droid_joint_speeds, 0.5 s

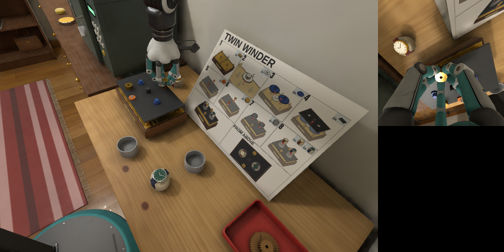R joints -28 59 84 0 37 -166, 589 285 104, 0 0 -100, -97 -25 0, 19, tips 0 -17 146, 16 -5 147, 11 15 146, -11 15 146, -17 -5 146. Torso joints 861. Camera 396 -240 505, 33 57 -76, 89 -45 5

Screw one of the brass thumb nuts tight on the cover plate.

[0.00, 0.00, 0.01, 0.00, -0.01, 0.00, 0.97, 0.000, 0.000, 0.000, 0.000, -0.002, 0.002, -0.003, 0.003, 0.000, 0.000, 0.000, 0.000, 0.000, 0.000, 0.000, 0.000]
